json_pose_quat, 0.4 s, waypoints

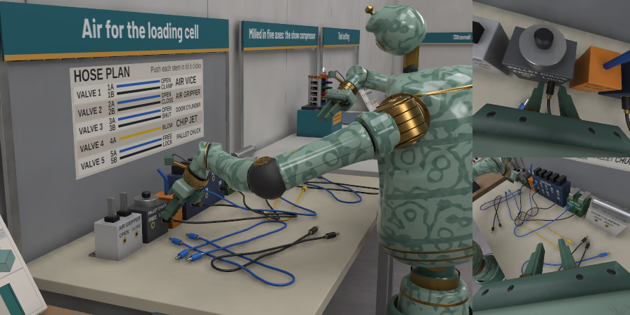R 433 -443 267, 44 62 -64, 81 -58 0, 28. L 689 214 66, 59 1 -81, 0 -100 -1, 28. Base. Camera -88 1547 532, 39 -90 -20, -92 -40 0
{"right": {"position": [0.433, -0.443, 0.267], "rotation": [0.195, -0.806, -0.414, -0.375], "gripper": 0.028}, "left": {"position": [0.689, 0.214, 0.066], "rotation": [0.005, -0.950, -0.001, -0.311], "gripper": 0.028}, "base": [0.000, 0.000, 0.000]}

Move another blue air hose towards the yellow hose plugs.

{"right": {"position": [0.433, -0.442, 0.267]}, "left": {"position": [0.616, 0.213, 0.142], "rotation": [0.004, -0.950, 0.000, -0.313]}}
